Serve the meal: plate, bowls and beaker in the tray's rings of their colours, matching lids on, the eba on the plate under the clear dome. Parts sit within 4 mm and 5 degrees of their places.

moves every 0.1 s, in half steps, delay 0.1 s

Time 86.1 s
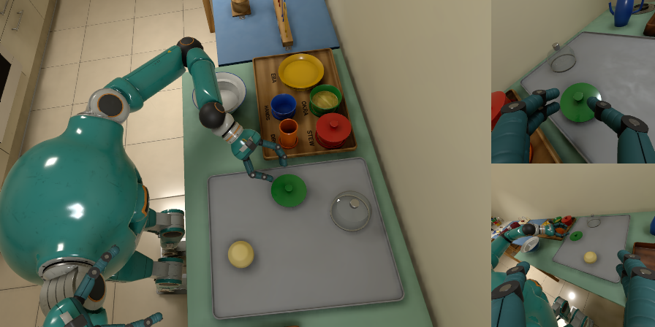C562 R430658269561550561553531421126t500425646i512574647m488574647e411690192 L500717353568558455431529433040t500529645i512472647m488472646e437693450

L507514494
hold
hold
hold
L507508498
L513518494
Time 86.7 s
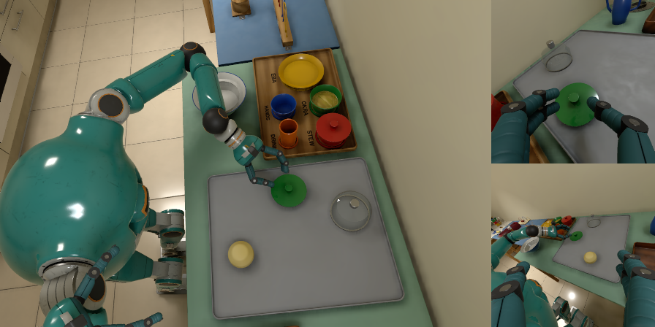C562 R430658269561550561553531421126t500425646i512574647m488574647e411690192 L502720352568558455431529433040t500529645i512472647m488472646e437695449

L519528488
L523536483
L523536485501500498500
L519532488t500496500i500504500m500504500
L517524489t500488500i500512500m500512500
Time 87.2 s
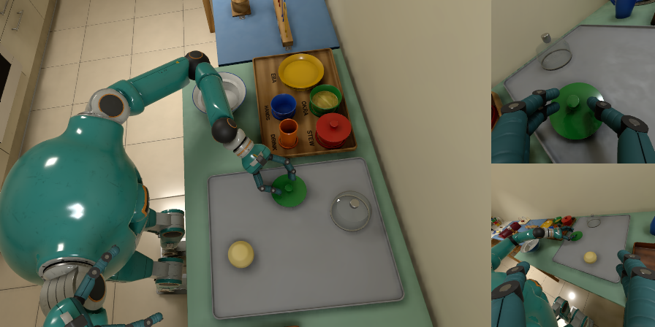C562 R430658269561550561553531421126t500425646i512574647m488574647e411690192 L507728349568557455431529434038t500528645i512473647m488473646e440702444

L512518491i500512500
Lt500492500i500508500
Lt500497499i500503499m500503499
L500500500t500494497i500504498m500505498
Lt500489496i500507497m500508497
